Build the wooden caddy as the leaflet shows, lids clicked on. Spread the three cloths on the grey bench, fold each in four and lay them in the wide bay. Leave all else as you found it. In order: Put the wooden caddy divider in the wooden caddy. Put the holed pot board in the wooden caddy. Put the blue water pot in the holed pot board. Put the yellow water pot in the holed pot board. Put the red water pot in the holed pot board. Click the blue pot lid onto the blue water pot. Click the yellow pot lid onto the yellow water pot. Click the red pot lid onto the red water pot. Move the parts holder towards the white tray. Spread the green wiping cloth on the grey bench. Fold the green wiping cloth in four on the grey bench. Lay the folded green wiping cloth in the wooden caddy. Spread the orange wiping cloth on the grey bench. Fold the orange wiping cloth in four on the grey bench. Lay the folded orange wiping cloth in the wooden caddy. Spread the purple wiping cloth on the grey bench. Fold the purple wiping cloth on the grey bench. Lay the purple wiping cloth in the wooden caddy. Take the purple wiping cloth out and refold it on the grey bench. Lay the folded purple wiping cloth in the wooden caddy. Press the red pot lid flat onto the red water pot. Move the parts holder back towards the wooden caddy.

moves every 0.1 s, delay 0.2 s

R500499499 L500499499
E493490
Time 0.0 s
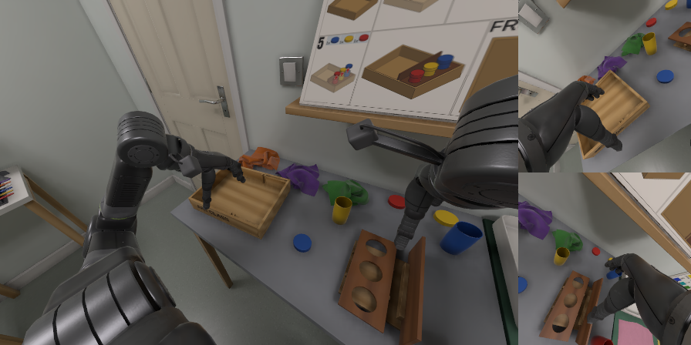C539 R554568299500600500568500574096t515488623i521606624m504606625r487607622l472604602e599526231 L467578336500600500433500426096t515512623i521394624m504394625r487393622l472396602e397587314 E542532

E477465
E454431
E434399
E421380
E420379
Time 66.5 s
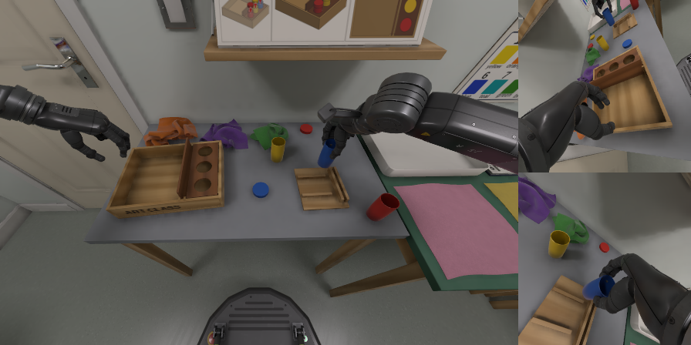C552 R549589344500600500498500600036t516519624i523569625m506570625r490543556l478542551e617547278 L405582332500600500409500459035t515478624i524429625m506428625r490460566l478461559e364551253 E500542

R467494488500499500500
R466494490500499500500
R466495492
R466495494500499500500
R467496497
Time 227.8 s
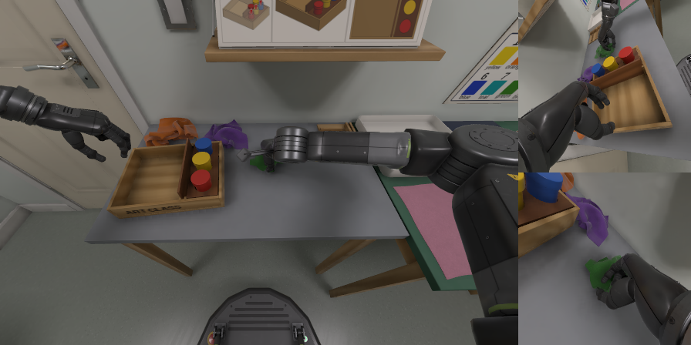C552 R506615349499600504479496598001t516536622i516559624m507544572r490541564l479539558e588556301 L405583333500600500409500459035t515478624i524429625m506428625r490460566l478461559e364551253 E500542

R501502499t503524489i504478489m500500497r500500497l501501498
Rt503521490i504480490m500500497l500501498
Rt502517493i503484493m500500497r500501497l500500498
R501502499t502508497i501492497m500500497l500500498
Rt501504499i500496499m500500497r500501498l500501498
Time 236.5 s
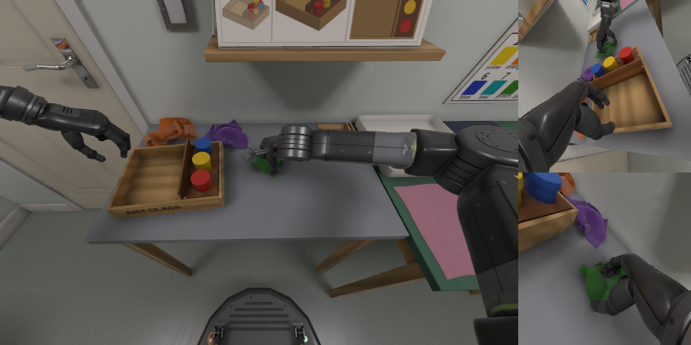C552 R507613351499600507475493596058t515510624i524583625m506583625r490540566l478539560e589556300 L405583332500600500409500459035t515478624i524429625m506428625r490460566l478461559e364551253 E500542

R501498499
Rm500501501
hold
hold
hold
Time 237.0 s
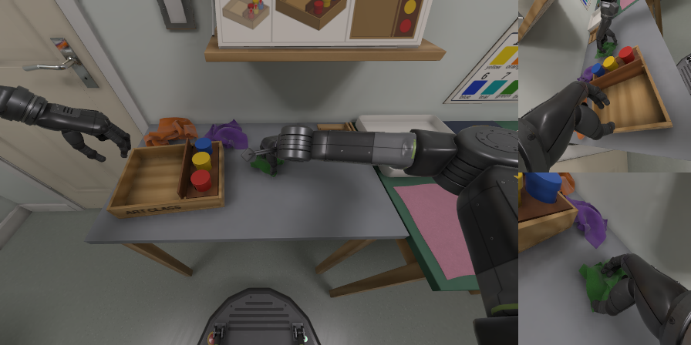C552 R507613351499600507475493596058t515510624i524583625m507583625r490540566l478539560e589556300 L405583333500600500409500459035t515478624i524429625m506428625r490460566l478461559e364551253 E500542

R501500499
R501501499501500501500
hold
R501501499501500501500
hold
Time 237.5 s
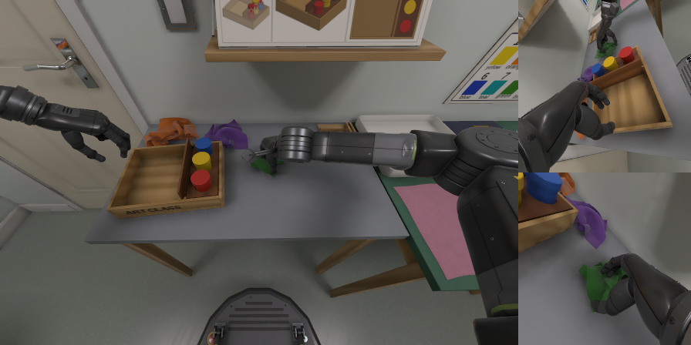C552 R507614351498600508475491596058t515510624i524583625m507583625r490540566l478539560e590556300 L405583332500600500409500459035t515478624i524429625m506428625r490460566l478461559e364551253 E500542

hold
Rt500504500i500496500m500496500
R501502499t500505500i500495500m500495500
Rt500505500i500495500m500495500
Rt500505500i500495500m500495500
R501502499i500495500m500495500
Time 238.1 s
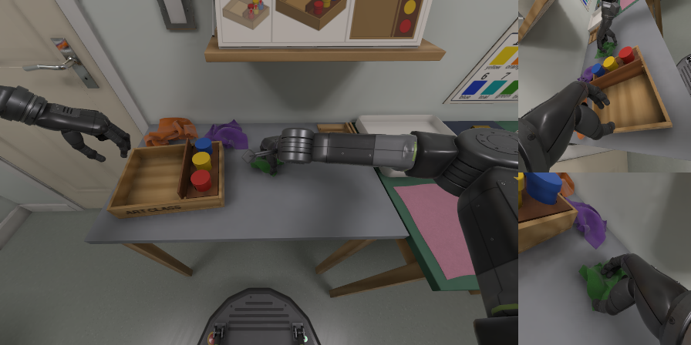C552 R507614351497600509475491596052t515513624i524580626m507580625r490540566l478539560e590557300 L405583333500600500409500459035t515478624i524429625m506428625r490460566l478461559e364551253 E500542

Rt500504500i500495500m500495500
Rt500504500i500494500m500495500
Rt500504500i500494500m500495500
R501503499t500504500i500494500m500495500
Rt500504500i500494500m500495500
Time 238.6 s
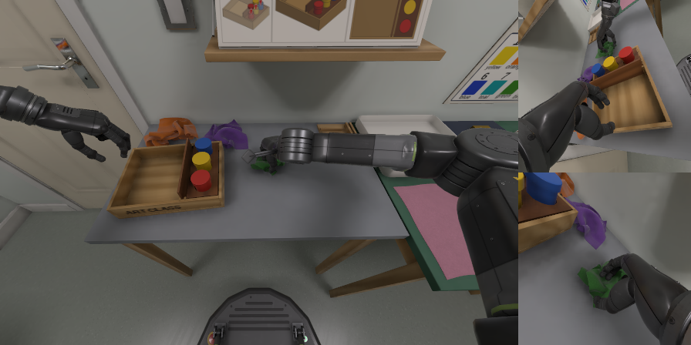C552 R507614351497600509475490596039t515519624i524572626m507574625r490540566l478539560e590557300 L405583333500600500409500459035t515478624i524429625m506428625r490460566l478461559e364551253 E500542

R502503498t500504500i500494499m500496500
Rt500504500i500493499m500496500
Rt500504500i500494500m500496501
Rt500504500m500496501
Rt500505500i500494500m500496501
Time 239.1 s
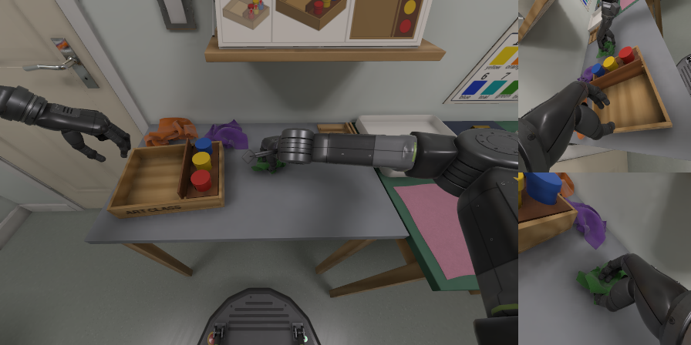C552 R507614352497599510475490596027t515524624i524565625m507567624r490540566l478539560e590557300 L405583333500600500409500459035t515478624i524429625m506428625r490460566l478461559e364551253 E500542

Rt500505500i500493499m500495500
R501503498t500505500i499493499m500495500
Rt500505500i499493500m500495500
Rt500506500m500496501
R502503498t500506499i500493499m500495500
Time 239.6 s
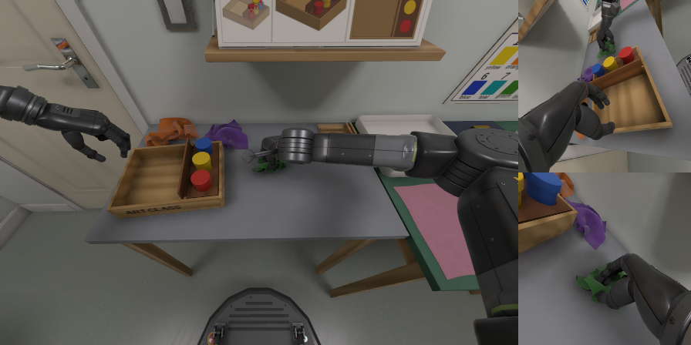C552 R507613352497599510475490596015t515530625i524558626m507561625r490540566l478539560e590557300 L405583333500600500409500459035t515478624i524429625m506428625r490460566l478461559e364551253 E500542

Rt500508499i500491498m500499500
R502503498t500503499
Rt501506499i498496499m499497499
Rt501511497i497496498m499494498r500500498l501501498
Rt501514496i497494498m499493498r500500497
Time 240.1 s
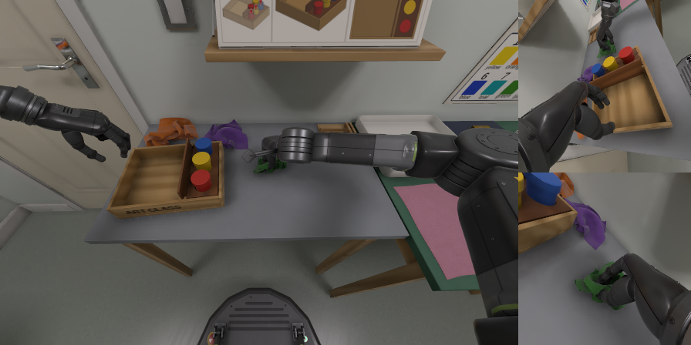C552 R507613352497600510475490596009t514532625i525551626m507560625r490540566l478539560e590557300 L405583333500600500409500459035t515478624i524429625m506428625r490460566l478461559e364551253 E500542

Rr500500497l501500497
Rm500494498r500500497l500500497
Rm500494498r500500497
Rr500500497l500500498
Rt502513496r500500497l501501498
Rl501501498
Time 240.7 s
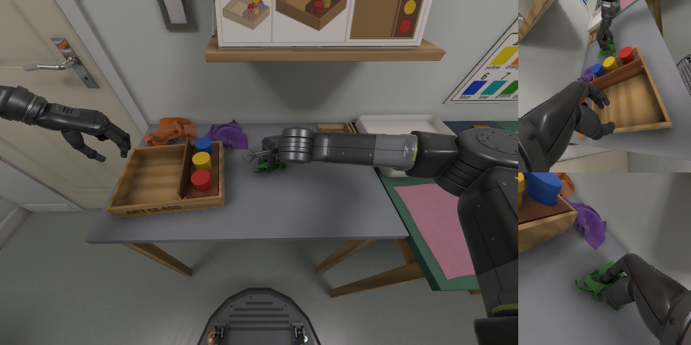C552 R507613351497600509475490596006t514534625i523551626m506558625r491540562l479540556e590557300 L405583333500600500409500459035t515478624i524429625m506428625r490460566l478461559e364551253 E500542

Rr500501497l500501498
Rl500500498
R502502498r499501498l500500498
Rr499501499l500501499
R502503499
Rm500494498r500502499l500501499
